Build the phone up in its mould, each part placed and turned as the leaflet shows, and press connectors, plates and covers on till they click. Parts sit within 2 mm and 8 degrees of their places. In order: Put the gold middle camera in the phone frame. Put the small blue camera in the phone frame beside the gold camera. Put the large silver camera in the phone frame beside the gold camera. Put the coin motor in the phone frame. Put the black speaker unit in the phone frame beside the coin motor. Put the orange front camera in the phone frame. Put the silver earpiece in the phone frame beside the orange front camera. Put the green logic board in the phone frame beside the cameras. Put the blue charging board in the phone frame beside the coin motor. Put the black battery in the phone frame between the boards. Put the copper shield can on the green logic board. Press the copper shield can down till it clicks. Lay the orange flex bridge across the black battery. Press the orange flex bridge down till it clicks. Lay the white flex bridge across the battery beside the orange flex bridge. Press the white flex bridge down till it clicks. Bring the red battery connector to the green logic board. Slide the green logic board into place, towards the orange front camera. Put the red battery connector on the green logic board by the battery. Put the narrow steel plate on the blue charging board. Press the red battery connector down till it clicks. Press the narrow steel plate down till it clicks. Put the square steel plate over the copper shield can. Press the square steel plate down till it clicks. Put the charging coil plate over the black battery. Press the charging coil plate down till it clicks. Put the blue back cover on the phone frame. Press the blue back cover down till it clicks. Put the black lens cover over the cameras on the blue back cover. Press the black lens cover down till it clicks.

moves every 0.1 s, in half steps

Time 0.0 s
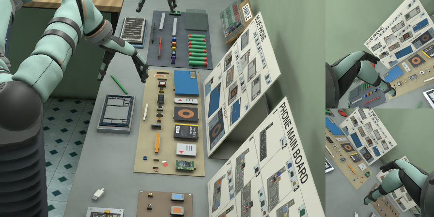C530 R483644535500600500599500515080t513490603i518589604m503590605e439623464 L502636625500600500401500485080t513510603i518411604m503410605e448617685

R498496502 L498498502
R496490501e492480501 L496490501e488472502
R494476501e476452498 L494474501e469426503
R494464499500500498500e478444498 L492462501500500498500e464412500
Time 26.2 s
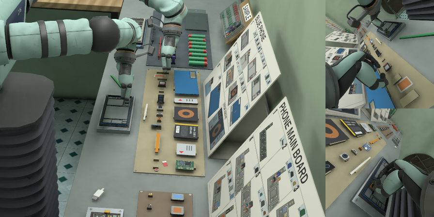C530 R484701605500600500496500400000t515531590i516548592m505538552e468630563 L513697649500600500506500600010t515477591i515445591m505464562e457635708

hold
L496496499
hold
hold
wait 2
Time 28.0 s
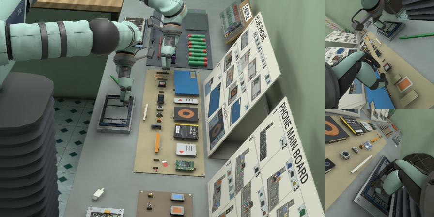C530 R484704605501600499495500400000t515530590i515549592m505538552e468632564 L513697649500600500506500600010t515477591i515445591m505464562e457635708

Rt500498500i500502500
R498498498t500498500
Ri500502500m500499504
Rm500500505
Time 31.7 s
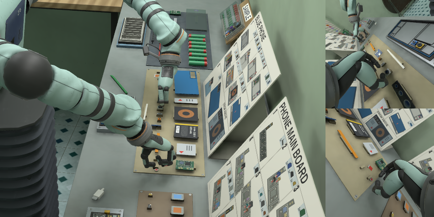C530 R507704528500600500598500522005t515527590i515553591m505537562e441616481 L511702604500600500506500600010t515477591i515445591m505464562e472638683

hold
hold
L493508503
L489518504
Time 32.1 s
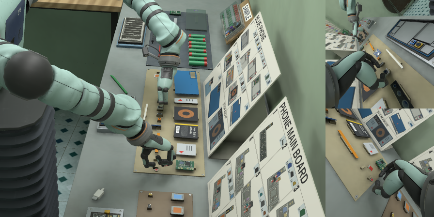C530 R507704528500600500598500522005t515527590i515553591m505537562e441616481 L510703604500600500506500600010t515477591i515445591m505464562e472638683

L491518505
L495514503
L498508502
L498502500
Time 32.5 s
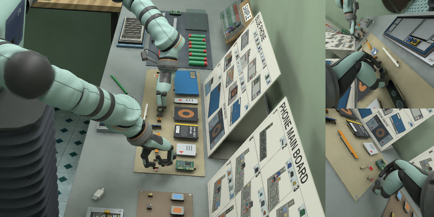C530 R507704528500600500598500522005t515527590i515553591m505537562e441616481 L510706605500600500506500600010t515477591i515445591m505464562e471641683

hold
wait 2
Lt500495500i500505500
L498498502
Li500505500
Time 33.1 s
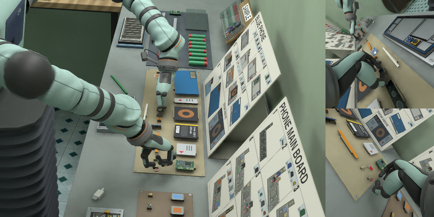C530 R507704528500600500598500522005t515527590i515553591m505537562e441616481 L509707604500600500506500600005t515474591i515448591m505464562e471641683

Li501505500
Lt500501499i500502499
Lt500499498i501503498m500500498
Lt500498498m500500497
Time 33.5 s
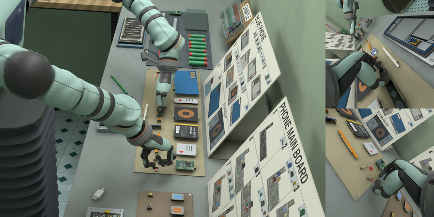C530 R507704528500600500598500522005t515527590i515553591m505537562e441616481 L509707604500600500506500600005t515474590i515450591m505464562e471641683

Lt501495498i501504498
Lm500500497
hold
Lm500500497
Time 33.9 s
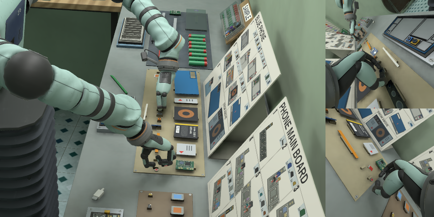C530 R507704528500600500598500522005t515527590i515553591m505537562e441616481 L509707604500600500506500600005t515474590i516450591m505464558e471641683

L498496502
L498492502m500500497
L498486502
L496480501
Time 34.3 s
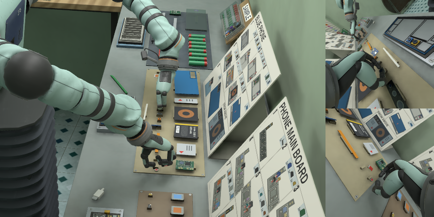C530 R507704528500600500598500522005t515527590i515553591m505537562e441616481 L510705605500600500506500600005t515474590i516450591m505464555e471640684

L489480502m500499498
L476482508
L455482517500500502500
L431484525e483472542
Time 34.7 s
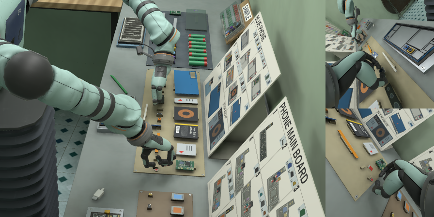C530 R507704528500600500598500522005t515527590i515553591m505537562e441616481 L504702606500600500506500600005t515474590i516450591m505463553e470637688

L420488530500498500500e478468547
L420492530
L431496523
L451500516
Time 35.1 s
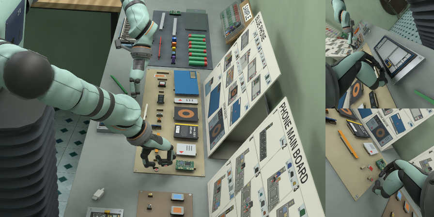C530 R507704528500600500598500522005t515527590i515553591m505537562e441616481 L488700612501600500505500600005t515474590i516450591m505463553e465631698

L472502510
hold
hold
hold
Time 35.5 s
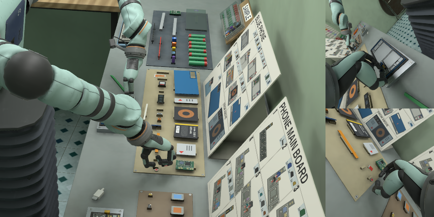C530 R507704528500600500598500522005t515527590i515553591m505537562e441616481 L485701613500600500505500600005t515474590i516450591m505463553e464630700

hold
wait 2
R497502506 L496504499499496508500
R496506510 L496510499498496514500
R496508512 L498510500498498510500
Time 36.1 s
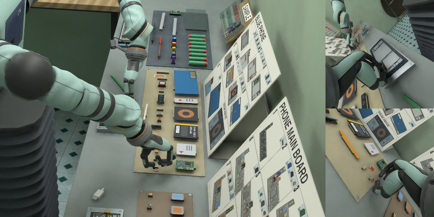C530 R507705529500600500598500522005t515527590i515553591m505537562e442617481 L484702613494600499503501600005t515474590i516450591m505463553e464632699

R494508509 L498508500
R495510505
R498510502 L496500501
R498508500
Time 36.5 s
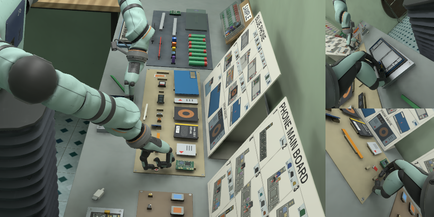C530 R507708530500600500598500522005t515527590i515553591m505537562e443619482 L484704613493600499503501600005t515474590i516450591m505463553e464633699

R498504502
hold
hold
hold
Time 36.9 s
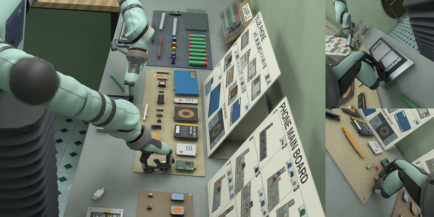C530 R507709530500600500598500522005t515527590i515553591m505537562e443620482 L484704613493600499503501600005t515474590i516450591m505463553e464633699

hold
hold
R498496498
hold
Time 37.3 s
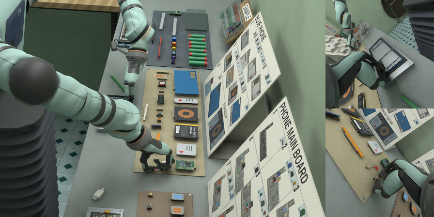C530 R507709530500600500598500522005t515527590i515553591m505537562e443620482 L484704613493600499503501600005t515474590i516450591m505463553e464633699

hold
hold
Rt500504500i501495500 Lt500497499i500502499
Lt499500500i500501500
Lt500501500i500499500
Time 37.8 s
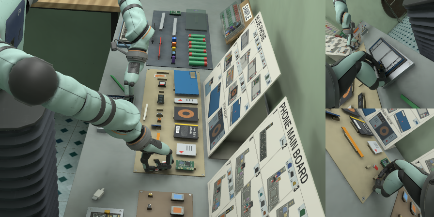C530 R507709530500600500598500522000t515530590i516549591m505537562e443620481 L484704613493600499503501600005t515474590i515450591m505463553e464633699

Rt500503500i500495500 Lt500502500i500498500
Rt500498500i500499500 Lt500502500
R496498501t500501499i500498499m500500499 Lt500501500i499497500m500501504
Rt501503498i501496497m500500497 Lm500501506
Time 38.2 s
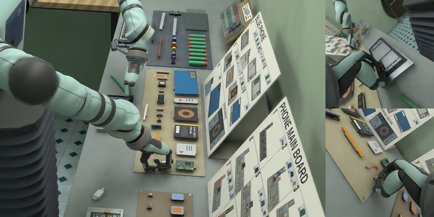C530 R507709530500600500598500522000t515530590i515548592m505537562e443620481 L484704613493600499503501600008t515476590i515448591m505463554e464633699

Rt501502499i501497498 Lm500501506
Rt500502499i500497499m500500497 Lm500500504
Rm500500497
hold
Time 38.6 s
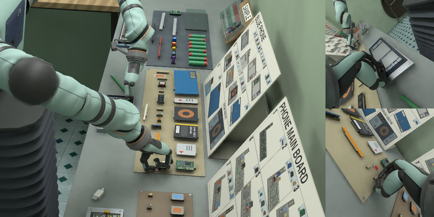C530 R507709530500600500598500522000t515530590i515548592m505537558e443620481 L484704613493600499503501600008t515476590i515446591m505464560e464633699

Lm500500501
Lm500500502
Ri501496498m500500499 L498494500
Rt501503499 L498488500
Rt501504499i501495498m500500498 L504480501
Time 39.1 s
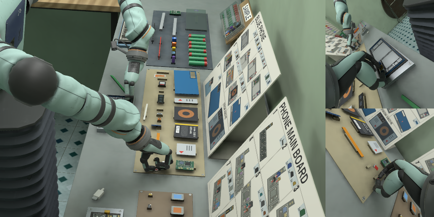C530 R507709530500600500598500522000t515530590i516548592m505537556e443620481 L484703613493600499503501600008t515476590i515446591m505464562e464633699

Rm500500498 L514476500
Rt500504498m500500498 L516482501
Rm500501498 L508490499
hold
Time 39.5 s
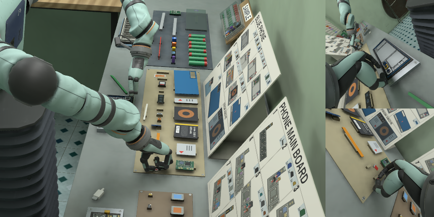C530 R507709530500600500598500522000t515530590i515548592m505537554e443620481 L487700613493600499503501600008t515476590i515446591m505464562e464632699

hold
hold
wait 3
L498496502
L498494502
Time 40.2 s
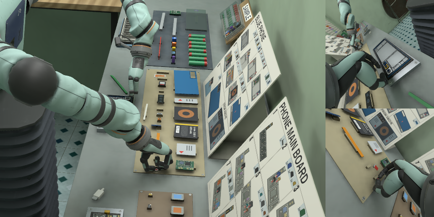C530 R507709530500600500598500522000t515530590i515548592m505538553e443620481 L487700613493600499503501600008t515476590i515446591m505464562e464632699

hold
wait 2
Lt499506500i499494500
Lt499511501i499489500
Lt498515502i498484502
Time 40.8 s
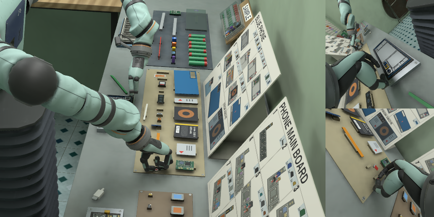C530 R507709530500600500598500522000t515530590i515548592m505538553e443620481 L487699613493600499503501600016t514481591i514441591m505464562e464632699

Lt499516507i499483508
Lt499515511i499483513
Lt501517511i500484510
Lt502514506i501489504
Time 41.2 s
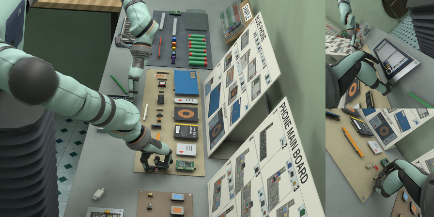C530 R507709530500600500598500522000t515530590i515548592m505538553e443620481 L487699613493600499503501600048t513501603i512416604m505464562e464632699

Lt500508501i501495499
Lt499504499i500498499
hold
L489492506507500497500i500499500
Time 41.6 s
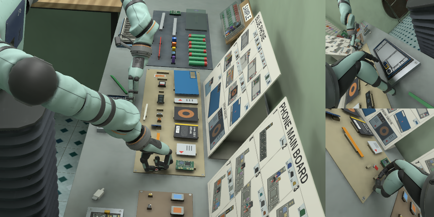C530 R507709530500600500598500522000t515530590i515548592m505538553e443620481 L487699613493600499503501600059t513510604i513412604m505464562e464632699

L480484513513500492500
L475482514516500490500
L475488514518500491500
L484500512e504478490
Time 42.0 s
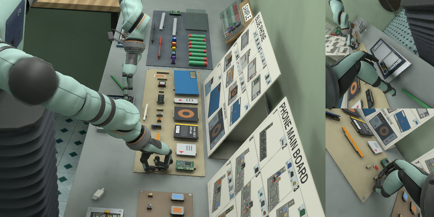C530 R507709530500600500598500522000t515530590i515548592m505538553e443620481 L484697616498600509502492600060t513510603i513411604m505464562e464624699

L493508505504500499500e506496491
L496510501
L498508502
hold
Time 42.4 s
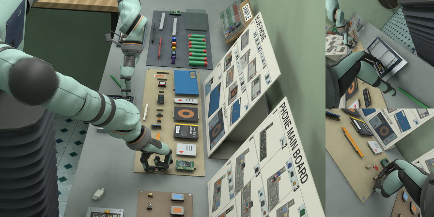C530 R507709530500600500598500522000t515530590i515548592m505538553e443620481 L483699617500599512502488599060t513510603i513411604m505464562e464624698

L500498500
L502498500
L502498500
L502498500
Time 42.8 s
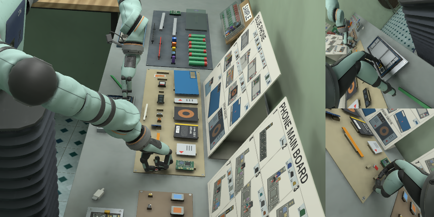C530 R507709530500600500598500522000t515530590i515548592m505538553e443620481 L483700617500599512502488599060t513510603i513411604m505464562e464624698

L502498500
hold
hold
L498494502
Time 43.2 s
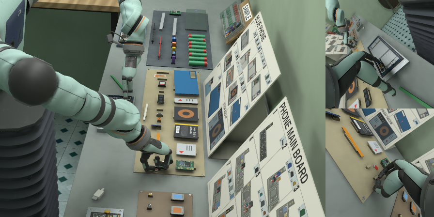C530 R507709530500600500598500522000t515530590i515548592m505538553e443620481 L484699616500599512502488599060t513510603i513411604m505464562e465624698

L500492502
L498488502
L498484500
L498482500
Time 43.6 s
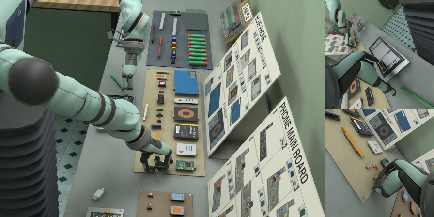C530 R507709530500600500598500522000t515530590i515548592m505538553e443620481 L484697616500599512502488599060t513510603i513411604m505464562e464623698

L498484502
L498486502
L498486500
L498490500
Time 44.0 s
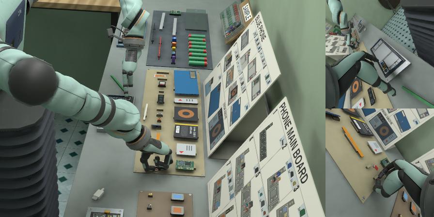C530 R507709530500600500598500522000t515530590i515548592m505538553e443620481 L484695616500599512502488599060t513510603i513411604m505464562e464622698

hold
L498496502
hold
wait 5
R498494502 L505492507500492500500t500495501i500506501
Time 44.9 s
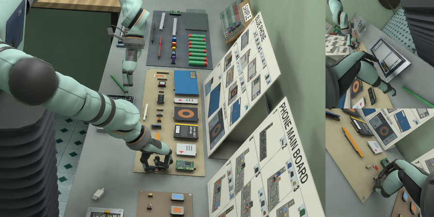C530 R507709530500600500598500522000t515530590i515548592m505538553e443620481 L484694617500599512502488599060t513510603i513411604m505464562e464621698

R498490502 L512486514498478500500t500491499i500511497
R498482502 L521484524496464499500t500488495i500516490
R495474503 L527488533496452499500t500487488i500513487
R492476515500504500500 L532492538496444497500t500489488i500510490
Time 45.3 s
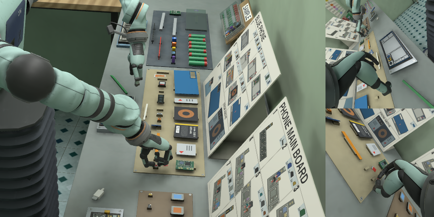C530 R506705531500600500598500521000t514530590i516547592m505538553e442618481 L490692622497600509471490595034t513494597i513430594m505464562e460618703

R485482528500508500500 L536496540496440497500t500489492i500510496
R478486549500514500500 L538500541496438497500t501489496i501510499
R469486568500520500500e535498532 L538504541497438495500t501490498i501505500
R463486579500524500500 L536508540497438495500t500496499i500504500
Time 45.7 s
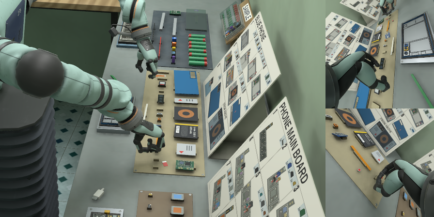C530 R501702543500600500600500509000t515533589i516544590m505538553e446617485 L498693631495600504431494572018t514482591i514440592m505464562e456617707

R460486583500524500500t500503499i500498499 L536512540499438496500i500502500
R458490584500524500500t500499502i500500502m500499509 L536516540499438494500
R460490585500526500500t500502502i500499501 L536518538499440494500t500499500
R460494585500526500500t500503502 L533522534499444494500t500499500i500502500
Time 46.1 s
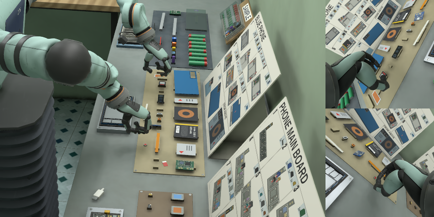C530 R492700561501600501599500489000t515533590i516544592m505536561e458618498 L507697640497600501406497533016t513482590i514442592m505464562e455621708

R460496583500524502500t500504501 L530524529501450494500t501497499i501504498m500500498
R464498571500522502500t500501499i500497499e542500590 L519520521501466496500t501498500i500499500m500500501
R478498539t501502498m500500498e523496558 L507508509500484498500m500500501
Ri501496498m500500497e505498517 Le507498493
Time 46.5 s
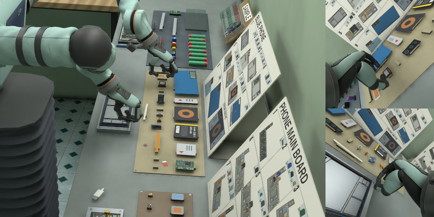C530 R486701574500600500597500477000t515534591i516543592m506537561e466617515 L511701644499600500401499512014t514479590i514442591m505464562e457625707

R498496498500500500500
Rt500502499m500500498
R498498498
Rm500500499
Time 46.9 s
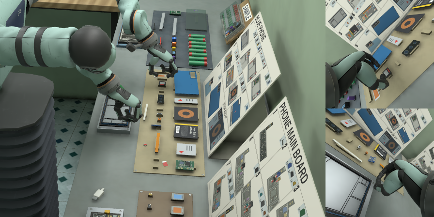C530 R486700573500600500597500477000t515534590i516543592m506537558e467617516 L510700643499600500401499513014t514479590i514441592m505464563e457624707

Rm500500499
hold
Rt500502499i500498499
hold
Rt500501499
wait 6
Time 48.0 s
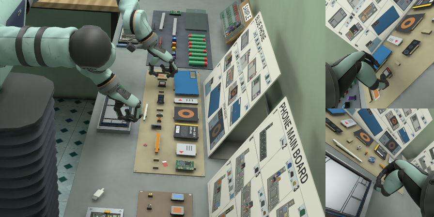C530 R487700574500600500597500477000t514533590i516543592m506537557e466617515 L511701643499600500401499513014t514479590i514441592m505464563e457624707

R503492484 L502502500500496500500
R509486469 L506508503500492498500
R518480448 L502506500
R525478431
